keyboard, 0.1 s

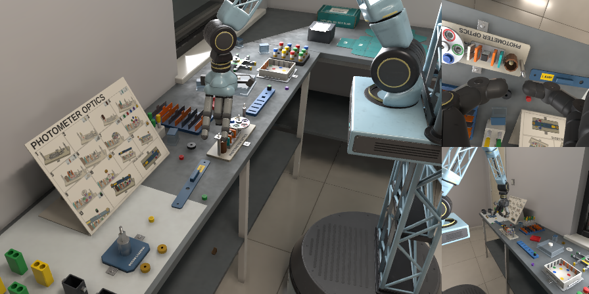R -4 746 1216, 2 100 -3, -21 -2 -98, 19, tips 0 -22 158, 30 116 164, 0 20 160, -30 118 162. Base. Camera 888, -1 58 82, 100 1 0

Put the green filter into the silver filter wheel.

> a4 s14 e5
